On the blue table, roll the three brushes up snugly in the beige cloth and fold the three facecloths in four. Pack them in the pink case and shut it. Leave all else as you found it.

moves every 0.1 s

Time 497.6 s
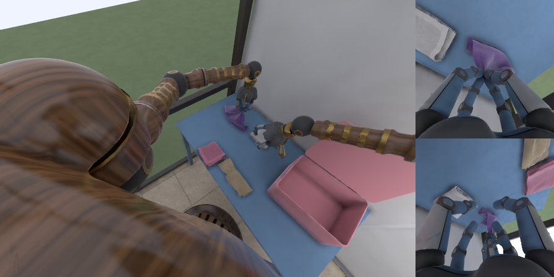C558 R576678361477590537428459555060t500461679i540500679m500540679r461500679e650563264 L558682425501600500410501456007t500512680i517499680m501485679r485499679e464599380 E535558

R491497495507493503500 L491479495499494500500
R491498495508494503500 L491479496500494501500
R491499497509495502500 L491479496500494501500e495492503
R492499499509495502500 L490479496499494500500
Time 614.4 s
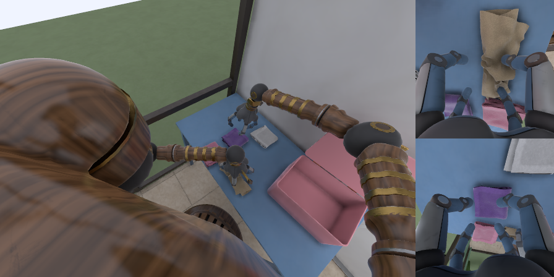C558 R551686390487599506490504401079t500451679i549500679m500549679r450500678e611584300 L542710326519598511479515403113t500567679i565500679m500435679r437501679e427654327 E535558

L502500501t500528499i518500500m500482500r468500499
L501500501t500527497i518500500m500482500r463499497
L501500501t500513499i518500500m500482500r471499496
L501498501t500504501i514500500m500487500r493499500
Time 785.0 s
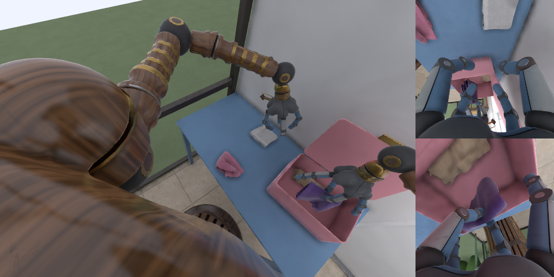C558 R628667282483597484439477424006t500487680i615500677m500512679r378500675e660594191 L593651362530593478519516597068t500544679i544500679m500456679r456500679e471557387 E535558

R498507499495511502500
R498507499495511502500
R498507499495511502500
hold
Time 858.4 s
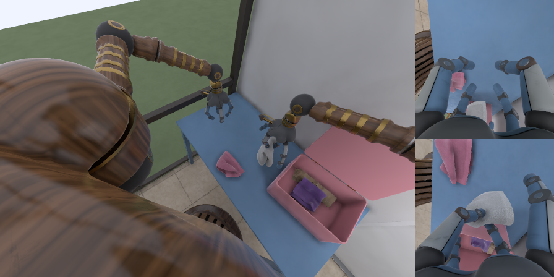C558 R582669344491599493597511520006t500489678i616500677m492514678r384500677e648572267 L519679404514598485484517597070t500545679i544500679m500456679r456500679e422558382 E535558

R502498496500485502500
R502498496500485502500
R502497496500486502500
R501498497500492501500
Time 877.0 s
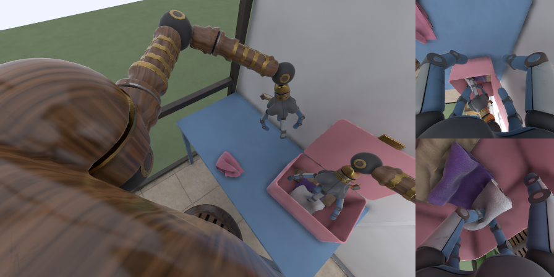C558 R627693286474594477425465443006t500489678i616500677m503515679r384500677e665580209 L593651362530593479520516597109t500564679i564500679m500436679r436500679e472553387 E535558

R504502505503499497500
R505502505503500497500
R505502505502500497500
R505503504502500497500
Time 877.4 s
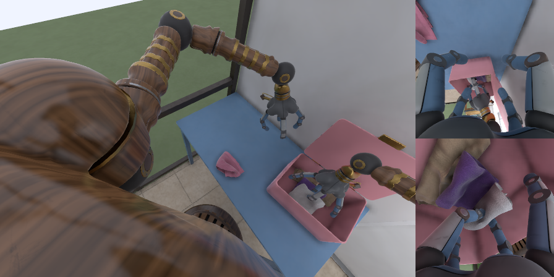C558 R630695288478595480424470442006t500489678i616500677m503515679r384500677e665580210 L593651362530593479520516597109t500564679i564500679m500436679r436500679e472553387 E535558

R504503505503499497500
R504502505503499497500
hold
hold
hold
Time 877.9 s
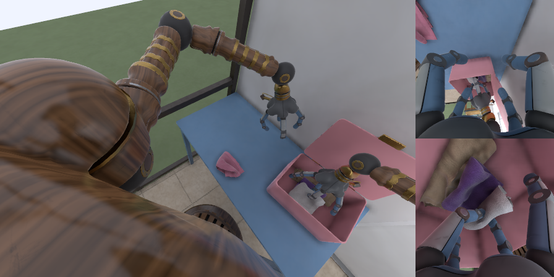C558 R632696290481597483424474440006t500489678i616500677m503515679r384500677e665580210 L593651362530593479520516597109t500564679i564500679m500436679r436500679e472553387 E535558

hold
R501501501501500499500
R503503503502500498500
R504504503503499497500
R504504503503499497500
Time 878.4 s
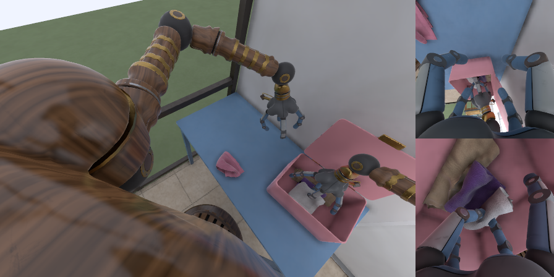C558 R633697291482597485424477440006t500489678i616500677m503515678r384500677e664580210 L593651362530593479520516597109t500564679i564500679m500436679r436500679e472553387 E535558

R504504503503500497500
R503504503503500497500
R503504502502499497500
R502505501502500497500
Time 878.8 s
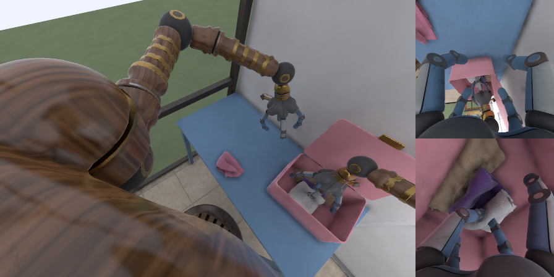C558 R635700292487599489424483438006t500489678i616500677m503514678r384500677e664581210 L593651362530593479520516597109t500564679i564500679m500436679r436500679e472553387 E535558

R502506502503500497500
R502506502503500497500
R502505501502500497500
R502505500502500498500
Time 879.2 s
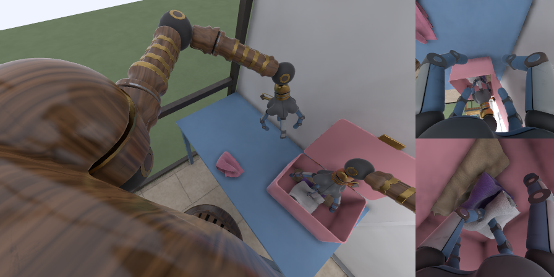C558 R637704293491599492423488437006t500489678i616500677m503514678r384500677e664582209 L593651362530593479520516597109t500564679i564500679m500436679r436500679e472553387 E535558

R501502500
R500499500501500499500
hold
hold
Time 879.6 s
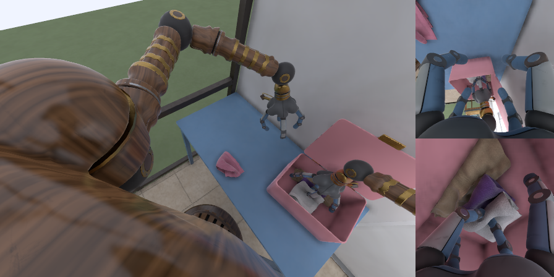C558 R638705293492599494423490437006t500489679i616500677m503514678r384500677e664583209 L593651362530593479520516597109t500564679i564500679m500436679r436500679e472553387 E535558

hold
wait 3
R500498500501500498500t500510493i503500498m497484490r497500498
R502498500502500497500t500498497i515500492m497497496r486500492
R503497499503500496500t500484500i517500491m497512500r483500491
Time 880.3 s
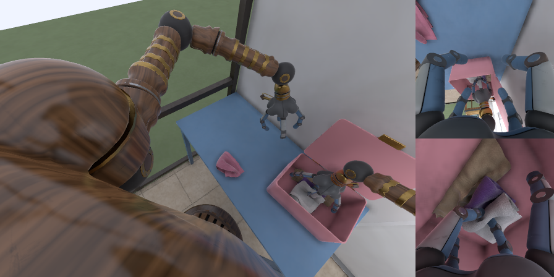C558 R639705294495600495423493437011t500485678i625500673m502515677r376500673e664583208 L593651362530593479520516597109t500564679i564500679m500436679r436500679e472553387 E535558

R503497499504500496500t500483500i521500487m498518501r478500486
R502498500504500496500t500484501i515500489m499518502r483500487
R501498501503500496500t500493501i510500491m500510502r488500490
R500498501503500496500i505500496m500503501
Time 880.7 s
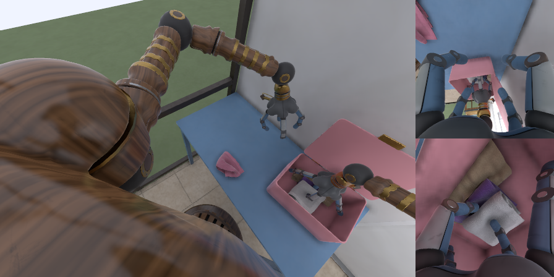C558 R640705294501600501423501437046t500468679i640500663m500532679r356500659e664582206 L593651362530593479520516597109t500564679i564500679m500436679r436500679e472553387 E535558

R501498501503500497500i503500497
R501498502503500497500
R501498502504500496500i505500496
R501498502504500496500i507500494
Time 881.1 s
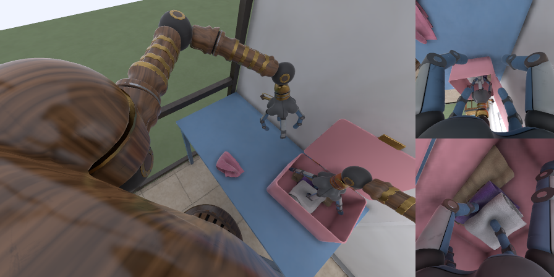C558 R642705295506600506423509437046t500468679i641500662m500533679r355500658e664582204 L593651362530593479520516597109t500564679i564500679m500436679r436500679e472553387 E535558

R501498502503500496500
R501498501503500496500m499499500
R501498501503500496500
R501498501m499498499
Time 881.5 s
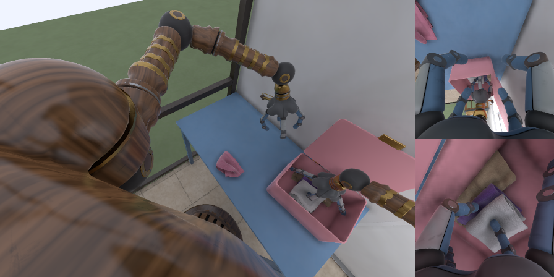C558 R643704296512599510424515437046t500468679i646500658m500533680r355500658e664583202 L593651362530593479520516597109t500564679i564500679m500436679r436500679e472553387 E535558

R500498500501500499500m500498499
R499498500
Rm500498499
Rt500501500
hold
Rm501498500
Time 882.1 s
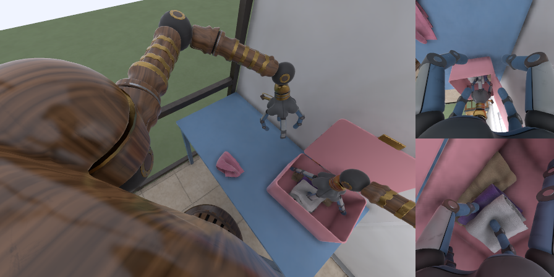C558 R643704296512599510424516438044t500469679i646500657m500532679r355500658e664583202 L593651362530593479520516597109t500564679i564500679m500436679r436500679e472553387 E535558

R498493499
R498488499
R498486499499500501500
R498486499m500501500
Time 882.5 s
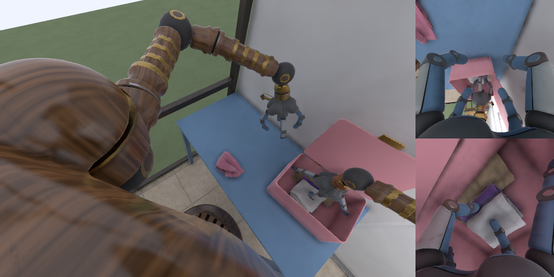C558 R643701296511599510423515437042t500469679i646500657m500530679r355500658e664581201 L593651362530593479520516597109t500564679i564500679m500436679r436500679e472553387 E535558

R498485499
R497484498
R494479495499500501500
R491473493498500502500
